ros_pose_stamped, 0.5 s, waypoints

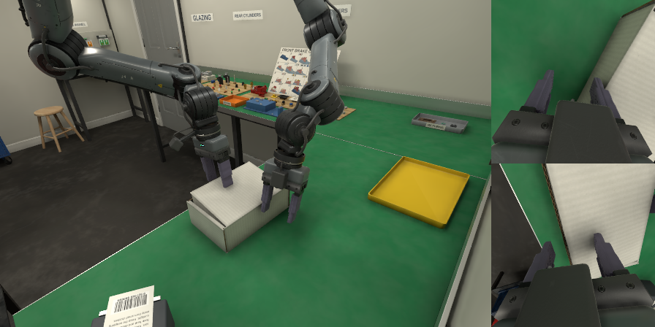R 119 -50 102, 17 0 -99, 98 -4 17, 64. L 302 -22 70, -1 -26 -97, -98 -21 6, 60. Base. Camera 611 -412 498, -63 59 -50, 71 70 -6
right_pose: {position: {x: 0.1185, y: -0.0495, z: 0.1018}, orientation: {x: 0.719, y: 0.689, z: 0.060, w: 0.060}}
right_gripper: {position: 0.0641}
left_pose: {position: {x: 0.3022, y: -0.0218, z: 0.0704}, orientation: {x: 0.773, y: -0.621, z: 0.077, w: 0.103}}
left_gripper: {position: 0.0598}
base: {forward: 0.0000, left: 0.0000, turn_left: 0.000}

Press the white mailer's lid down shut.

right_pose: {position: {x: 0.1108, y: -0.0495, z: 0.0889}, orientation: {x: 0.722, y: 0.692, z: 0.003, w: -0.001}}
right_gripper: {position: 0.0637}
left_pose: {position: {x: 0.3019, y: -0.0217, z: 0.0703}, orientation: {x: 0.773, y: -0.621, z: 0.077, w: 0.103}}
